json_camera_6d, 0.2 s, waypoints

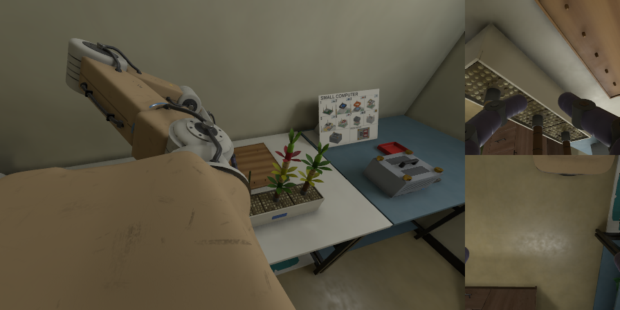R 381 354 60, 0 76 65, -23 -63 74, 126, tips 0 -74 146, 0 74 147. L 3 68 635, 47 76 44, 33 -61 72, 27, tips 0 22 146, 0 -21 147. Base. Head 77 40. Camera 616, 0 -76 -65
{"right": {"position": [0.381, 0.354, 0.060], "rotation": [-0.974, 0.147, -0.173, -0.227, -0.632, 0.741], "gripper": 0.126, "thumb": [0.000, -0.074, 0.146], "index": [0.000, 0.074, 0.147]}, "left": {"position": [0.003, 0.068, 0.635], "rotation": [-0.820, 0.195, 0.539, 0.326, -0.614, 0.719], "gripper": 0.027, "thumb": [0.000, 0.022, 0.146], "index": [0.000, -0.021, 0.147]}, "base": [0.000, 0.000, 0.000], "head": [1.342, 0.706]}

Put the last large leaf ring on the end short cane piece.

{"right": {"position": [0.382, 0.354, 0.060], "rotation": [-0.974, 0.147, -0.173, -0.227, -0.632, 0.741], "gripper": 0.126, "thumb": [0.000, -0.074, 0.146], "index": [0.000, 0.074, 0.147]}, "left": {"position": [-0.013, 0.058, 0.653], "rotation": [-0.864, 0.330, 0.381, 0.088, -0.646, 0.759], "gripper": 0.028, "thumb": [0.000, 0.022, 0.146], "index": [0.000, -0.022, 0.147]}, "base": [0.000, 0.000, 0.000], "head": [1.340, 0.706]}
